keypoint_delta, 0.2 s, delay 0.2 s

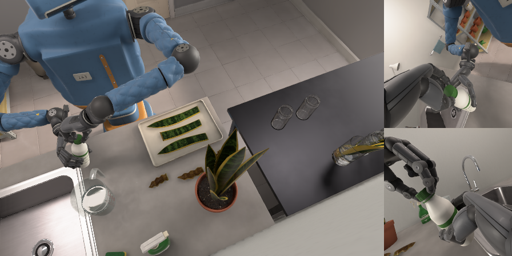R -430 865 334, 85 33 -41, -30 -34 -89, 35, tips 16 17 123, 25 67 124, 6 71 125, -15 76 120. L -419 774 364, -22 94 -27, 97 19 -12, 22, tips 16 -29 123, 26 -69 124, 6 -64 124, -13 -42 57. Camera 1134, -1 89 46, 100 1 0

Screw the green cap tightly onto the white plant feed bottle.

R499500499495494488504505515t504530493i499485495m500492498r500496500 L500501500477490487522510517t504471489i499516495m500514494r500499499
